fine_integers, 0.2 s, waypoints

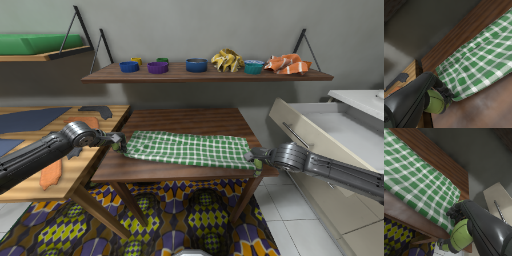R 443 -264 765, 0 -1 -100, 100 -7 0, 58, tips 15 10 124, 20 83 125, 4 83 125, -13 84 122, -28 85 109. L 511 325 788, 0 0 -100, -99 11 0, 0, tips 12 -44 122, 21 -51 126, 4 -52 125, -12 -47 122, -27 -49 109. Base. Head 0 38. Camera 107 1 1244, 79 0 -62, 0 -100 0
44335,-26425,76542,22881,21417,-20,5792,1474,1001,12426,2048,8287,12487,399,8300,12469,-1278,8396,12163,-2771,8548,10933,51121,32475,78760,20957,-23401,50,0,1220,-4350,12236,2098,-5107,12580,413,-5242,12490,-1248,-4750,12206,-2724,-4911,10940,0,0,0,15,6643

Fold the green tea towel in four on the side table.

44232,-26469,76150,22842,21633,-173,4863,1474,1501,12426,2148,7687,12487,399,7925,12561,-1278,7896,12163,-2771,8048,10933,51164,32444,78751,20793,-23397,66,0,1852,-7044,10841,1893,-3375,11731,460,-4474,12040,-1241,-4907,12191,-2729,-4965,10938,-23,49,4,15,6518
